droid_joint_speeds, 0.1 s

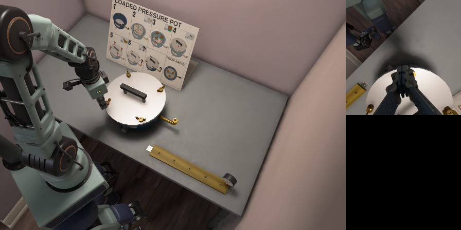R joints -33 9 8 143 -3 28 48, 248 185 155, 0 0 -100, 8 100 0, 0. Torso joints 402. Camera 124 -408 1072, 30 37 -88, 78 -62 0

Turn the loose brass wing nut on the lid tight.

[-0.14, 0.27, 0.03, -0.41, -0.07, 0.14, 0.22, 1.00, 0.000]
